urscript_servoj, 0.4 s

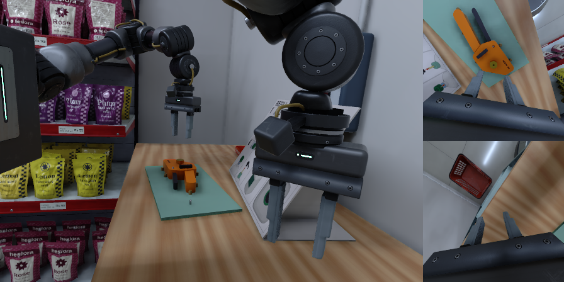R joints 114 4 -120 67 -73 33 93, 619 -111 116, 0 0 -100, -86 51 0, 42. L joints 141 56 -133 120 -79 23 -155, 423 419 143, 0 1 -100, -86 51 0, 45. Torso joints 624. Base. Camera 503 -383 281, 2 98 -19, 100 -1 7
servoj([1.9865, 0.0715, -2.0859, 1.1774, -1.2815, 0.5679, 1.6185]) # right
rq_move(158) # right
servoj([2.4525, 0.9831, -2.3180, 2.0938, -1.3804, 0.3981, -2.7059]) # left
rq_move(151) # left
set_torso([0.624])
set_base([0.000, 0.000, 0.0000])

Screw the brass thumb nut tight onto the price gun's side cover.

halt
